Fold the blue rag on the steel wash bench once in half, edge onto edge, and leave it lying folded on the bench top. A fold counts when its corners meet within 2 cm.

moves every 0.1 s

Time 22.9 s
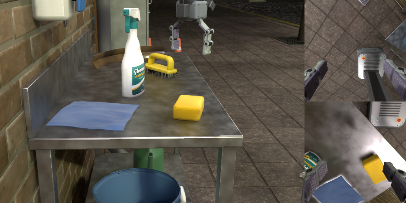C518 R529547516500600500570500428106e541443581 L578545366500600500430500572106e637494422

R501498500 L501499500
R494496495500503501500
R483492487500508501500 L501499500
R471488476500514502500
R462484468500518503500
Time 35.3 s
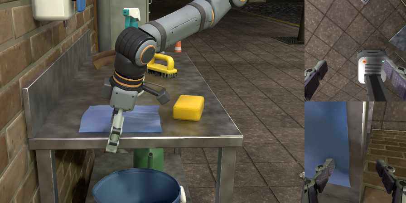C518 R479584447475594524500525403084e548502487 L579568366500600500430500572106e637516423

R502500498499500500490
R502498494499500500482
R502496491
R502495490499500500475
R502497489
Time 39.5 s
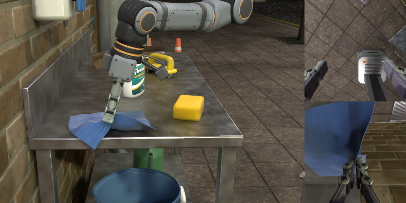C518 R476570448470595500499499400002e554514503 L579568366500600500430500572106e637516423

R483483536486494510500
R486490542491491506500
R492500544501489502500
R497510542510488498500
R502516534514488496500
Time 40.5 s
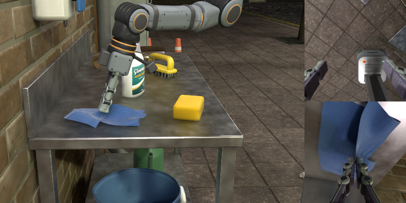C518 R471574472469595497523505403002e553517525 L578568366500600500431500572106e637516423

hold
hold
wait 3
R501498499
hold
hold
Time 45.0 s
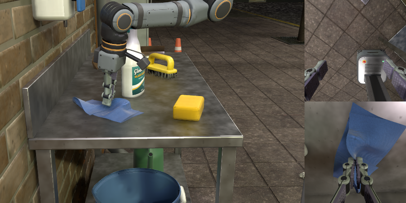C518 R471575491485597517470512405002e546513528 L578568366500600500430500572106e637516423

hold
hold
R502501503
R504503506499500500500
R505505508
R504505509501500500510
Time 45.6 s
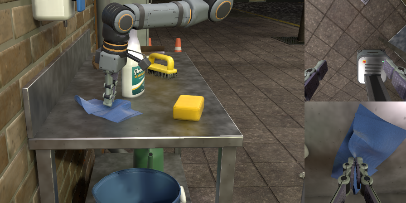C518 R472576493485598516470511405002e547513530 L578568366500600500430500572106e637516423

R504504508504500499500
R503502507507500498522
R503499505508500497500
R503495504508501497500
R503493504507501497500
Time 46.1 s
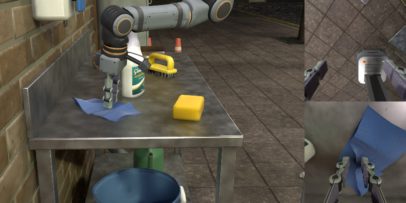C518 R472577495488596525470521407024e547513527 L578568366500600500430500572106e637516423

R503493504505500498500
R504489506506500498500
R505484506506500498500
R509473500502500499500
R513465490497500502500
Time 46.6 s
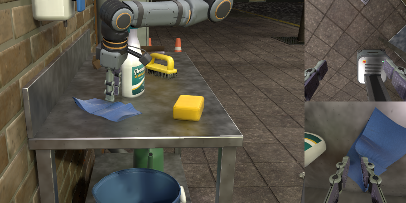C518 R474571497490594531471527408024e546513526 L578568366500600500430500572106e637516423

R519464478492499504500
R523468470489499505500
R524476468489499505500
R521483471490499504500
R514490481
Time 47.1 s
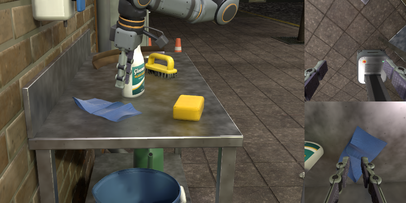C518 R483560486483597518471512405024e551515531 L579568366500600500430500572106e637516423

hold
R503498497
hold
hold
hold
R499500500500495499500
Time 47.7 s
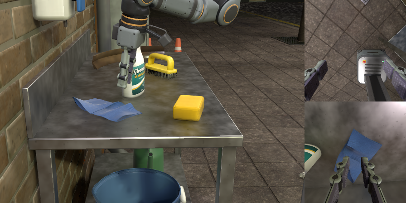C518 R484559484483597516471511405024e552516530 L578568366500600500430500572106e637516423

R497502501499491498497
R495505501499485496500
R494508502499481495495
R494510501499478495500
R493511501498477495500
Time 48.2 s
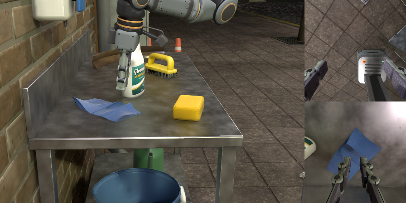C518 R481562484486598512491511401019e550515532 L578568366500600500430500572106e637516423

R493512501498476496500
R493513501498476496497
R493514501498476496500
R493514501497476496500
R493515501497477497500
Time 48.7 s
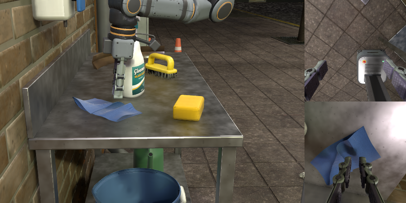C518 R478568484489599505526508404016e548513533 L578568366500600500430500572106e637516423

R494515501497478497497
R495516501498481498500
R497515501498485499500
R498514500499491500500
R500513500
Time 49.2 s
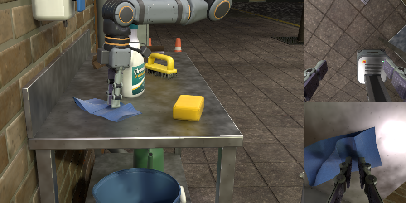C518 R475575485492600500550504413013e547513532 L578568366500600500430500572106e637516423

R501511500
R501509500
R501506500500500500500
R501504500
hold
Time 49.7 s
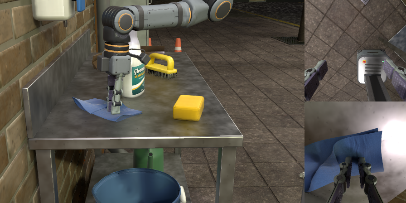C518 R475579485492600500551504414013e547513531 L578568366500600500430500572106e637516423

R502502501
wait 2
R501502501500500500508
R500502503
R499501504500500500519 L501499500
R498501507
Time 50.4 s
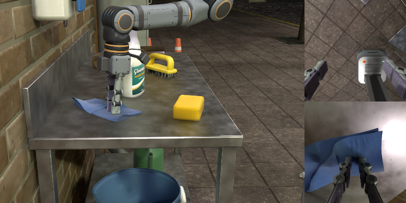C518 R475579485492600499551504414018e547513531 L579568366500600500430500572106e637516423

R498501507500500500526
R498502508
R498501508500500500513
R497502509
R497502509500500500517
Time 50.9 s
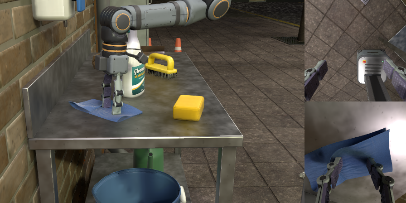C518 R473579488492600499551503414056e546512533 L579568366500600500430500572106e637516423

R497502509
R497503509500500500515
R497502508
R497503507501500501512
R498502506
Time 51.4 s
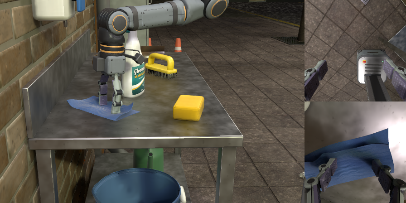C518 R472580491493600499551503414081e545511534 L579568366500600500430500572106e637516423

R498503506501501501509
R498503506
R498503506501500500508
R498502505
R498503505501500501506
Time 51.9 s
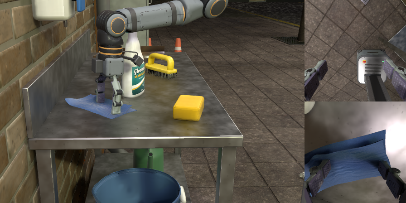C518 R470582493492600500551504414097e544511534 L579568366500600500430500572106e637516423

R499502504500500501500
R500502503
hold
R501501502
hold
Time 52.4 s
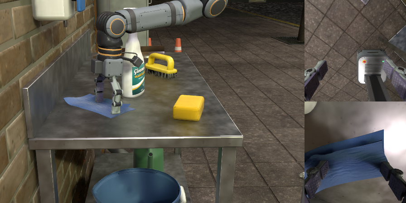C518 R470583494492600500551504414102e544510534 L579568366500600500430500572106e637516423

hold
R501500501
R501498501
R501496501
R501491500
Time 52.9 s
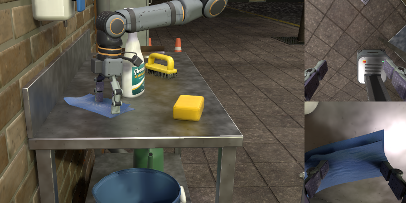C518 R469582494492600500551504414101e544510535 L579568366500600500430500572106e637516423

R502485499
R505477497501500501503
R508471494502500501500
R514464491504501502505
R519460487506501503500
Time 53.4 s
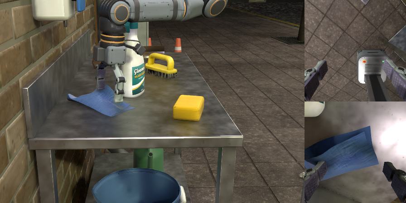C518 R472572492490599502550507414106e544510537 L578568366500600500430500572106e637516423

R524458484507501503500
R528458481508501504500
R529462481508501503500
R528467481507501503500
R523475484506500502500
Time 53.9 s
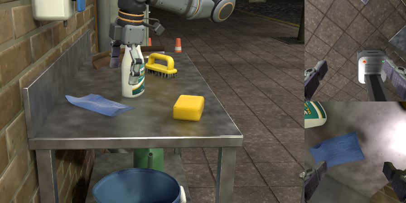C518 R483557485484598512549519415106e549514535 L579568366500600500430500572106e637516423

R517483488
R510489493502500501500
R505494497
hold
hold
hold
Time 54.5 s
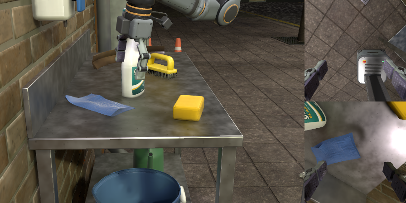C518 R486553483483597515548521415106e552516531 L579568366500600500430500572106e637516423

R501499502501504501493
R500499503500509502481
R499499504500514504500
R498499506500518506472
R498499507500520507500
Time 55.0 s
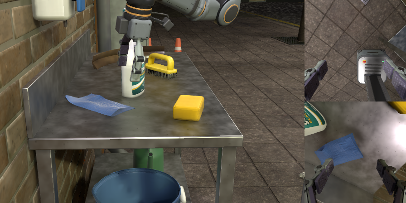C518 R486553484481597517536523410080e552516531 L579568366500600500430500572106e637516423

R498499507499521507483
R498499506499521508500
R497500507499521508481
R497502507499521508500
R497503508499521508482
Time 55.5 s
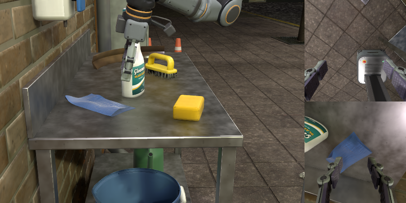C518 R484554487477595522505524403051e553517531 L579568366500600500430500572106e637516423

R497504508499521508500
R496504508499521508482
R495505509499521509500
R494506510499520509483
R493507512499520509500
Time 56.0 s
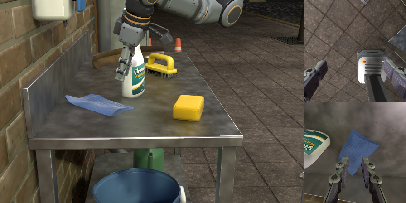C518 R481556490474592527473520406022e554517530 L579568366500600500430500572106e637516423

R492508514499520509478
R489509518500520508500
R486511521501520508500
R481513526503519507500
R477515531505519507500
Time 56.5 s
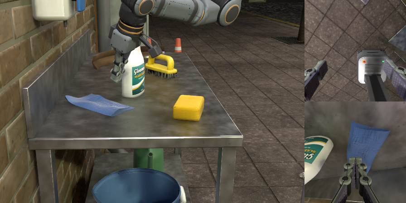C518 R476561497472589535446516417000e553516531 L579568366500600500430500572106e637516423

R473517536506517506500
R473520537507515505500
R475522534505510503500
R480523529503505502500
R487522520
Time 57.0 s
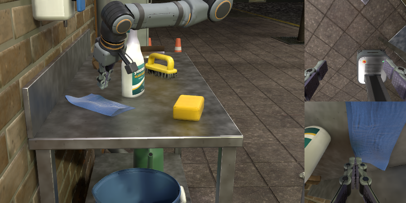C518 R464570510475585547430518431000e546513529 L578568366500600500430500572106e637516423

R494520513
R499517507
R501514505
R501511504
R501507504
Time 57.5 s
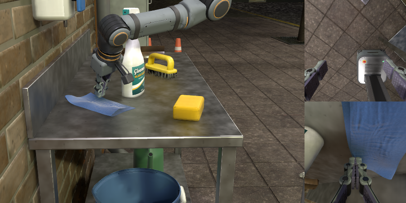C518 R462577514475584547430518431000e545512529 L579568366500600500430500572106e637516423

R501504503
R501500503
R502495501
R502489500
R503479496
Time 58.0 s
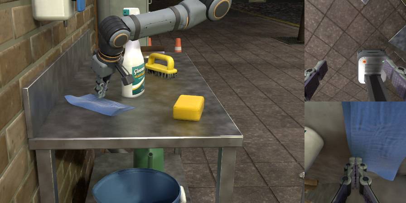C518 R462577515475584547430518431000e545512529 L579568366500600500430500572106e637516423

R506471492499500500522
R513464482497500499500
R521461472494500498540
R527464463492499497540
R531468458490499496540
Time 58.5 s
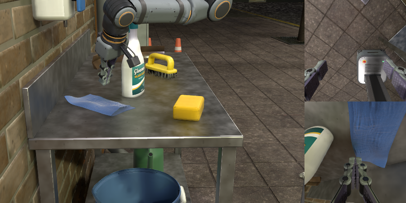C518 R468564507475587542431515429000e547513532 L578568366500600500430500572106e637516423

R532475456489499494540
R532480457488499493540
R529487460488499493540
R526492465488499494540
R520496473490499495540
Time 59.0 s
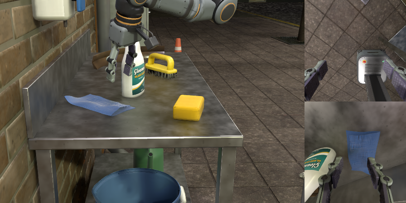C518 R480557491482594528433509426058e550515530 L579568366500600500430500572106e637516423

R516498480492499496540
R510498488496500497534
R505499494498500498500
hold
hold
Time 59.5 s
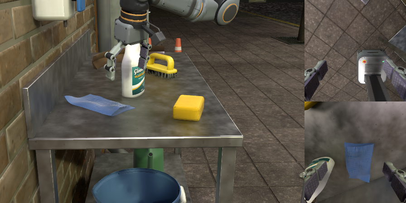C518 R484556486486597522434507425106e551516528 L579568366500600500430500572106e637516423

hold
hold
hold
hold
hold
